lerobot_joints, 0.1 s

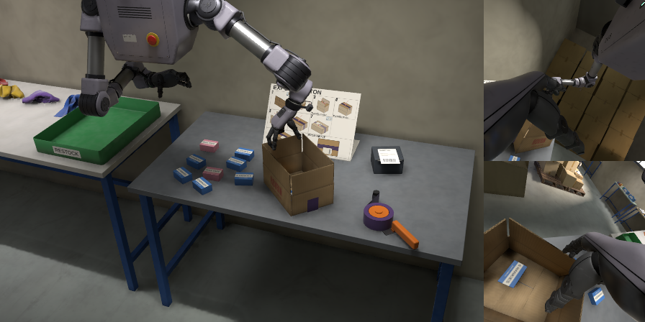R joints -41 58 117 73 -75 -113, 155 -426 1014, 9 -12 -99, -61 78 -15, 96, tips 15 -9 124, 26 102 125, 5 103 126, -11 40 66, -27 38 60. L joints -31 0 131 99 -105 -15, 111 15 1224, -75 -64 -18, -53 74 -42, 96, tips 15 12 123, 26 -104 125, 5 -107 125, -16 -107 121, -40 -102 103. Torso joints 728. Base. Camera -1523 -926 2043, 78 32 -54, 34 -94 -7
{"right_j1.pos": -41.2, "right_j2.pos": 58.5, "right_j3.pos": 117.1, "right_j4.pos": 73.2, "right_j5.pos": -75.2, "right_j6.pos": -112.7, "right_grip.pos": 100, "right_thumb_x.pos": 15.2, "right_thumb_y.pos": -9.0, "right_thumb_z.pos": 124.0, "right_index_x.pos": 25.6, "right_index_y.pos": 102.4, "right_index_z.pos": 125.3, "right_middle_x.pos": 5.0, "right_middle_y.pos": 102.6, "right_middle_z.pos": 125.5, "right_ring_x.pos": -11.3, "right_ring_y.pos": 40.3, "right_ring_z.pos": 65.5, "right_little_x.pos": -27.1, "right_little_y.pos": 37.9, "right_little_z.pos": 59.5, "left_j1.pos": -31.2, "left_j2.pos": 0.0, "left_j3.pos": 131.1, "left_j4.pos": 99.2, "left_j5.pos": -104.8, "left_j6.pos": -14.9, "left_grip.pos": 100, "left_thumb_x.pos": 15.1, "left_thumb_y.pos": 12.1, "left_thumb_z.pos": 123.1, "left_index_x.pos": 25.8, "left_index_y.pos": -104.4, "left_index_z.pos": 124.8, "left_middle_x.pos": 5.0, "left_middle_y.pos": -106.5, "left_middle_z.pos": 125.0, "left_ring_x.pos": -16.1, "left_ring_y.pos": -106.5, "left_ring_z.pos": 121.3, "left_little_x.pos": -39.7, "left_little_y.pos": -101.9, "left_little_z.pos": 103.1, "t1.pos": 728.2, "forward.pos": 0.0, "left.pos": 0.0, "turn_left.pos": 0.0}

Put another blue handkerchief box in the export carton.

{"right_j1.pos": -33.3, "right_j2.pos": 48.2, "right_j3.pos": 117.5, "right_j4.pos": 68.9, "right_j5.pos": -81.0, "right_j6.pos": -111.5, "right_grip.pos": 100, "right_thumb_x.pos": 15.3, "right_thumb_y.pos": -9.0, "right_thumb_z.pos": 124.2, "right_index_x.pos": 25.3, "right_index_y.pos": 101.9, "right_index_z.pos": 125.2, "right_middle_x.pos": 5.0, "right_middle_y.pos": 102.6, "right_middle_z.pos": 125.5, "right_ring_x.pos": -11.4, "right_ring_y.pos": 40.6, "right_ring_z.pos": 65.8, "right_little_x.pos": -27.4, "right_little_y.pos": 37.8, "right_little_z.pos": 59.0, "left_j1.pos": -31.1, "left_j2.pos": 0.1, "left_j3.pos": 131.1, "left_j4.pos": 99.2, "left_j5.pos": -104.8, "left_j6.pos": -14.9, "left_grip.pos": 100, "left_thumb_x.pos": 15.2, "left_thumb_y.pos": 12.1, "left_thumb_z.pos": 123.2, "left_index_x.pos": 26.2, "left_index_y.pos": -106.1, "left_index_z.pos": 124.1, "left_middle_x.pos": 5.0, "left_middle_y.pos": -106.3, "left_middle_z.pos": 125.0, "left_ring_x.pos": -16.2, "left_ring_y.pos": -105.9, "left_ring_z.pos": 122.0, "left_little_x.pos": -39.3, "left_little_y.pos": -102.3, "left_little_z.pos": 103.6, "t1.pos": 728.2, "forward.pos": 0.0, "left.pos": 0.0, "turn_left.pos": 0.0}
